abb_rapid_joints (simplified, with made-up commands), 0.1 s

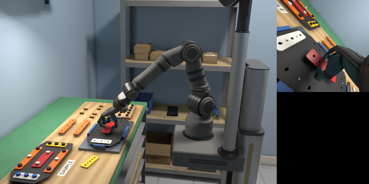R joints -38 10 -23 122 -26 14 40, 484 107 52, 0 0 -100, 100 0 0, 20, tips 14 16 91, 14 60 92, 5 37 53. Torso joints 496. Base. Camera 155 1283 608, 15 -94 -30, -99 -16 1
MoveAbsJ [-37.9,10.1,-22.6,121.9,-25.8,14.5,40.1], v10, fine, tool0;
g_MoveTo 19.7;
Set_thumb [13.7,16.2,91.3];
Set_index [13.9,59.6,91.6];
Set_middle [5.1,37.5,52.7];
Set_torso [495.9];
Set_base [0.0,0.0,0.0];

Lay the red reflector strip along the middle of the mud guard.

MoveAbsJ [-37.7,10.5,-22.4,121.9,-25.3,14.3,40.1], v20, fine, tool0;
g_MoveTo 4.5;
Set_thumb [13.8,23.2,88.8];
Set_index [15.3,50.8,88.5];
Set_middle [5.1,37.5,52.6];
Set_base [0.0,-0.1,0.0];
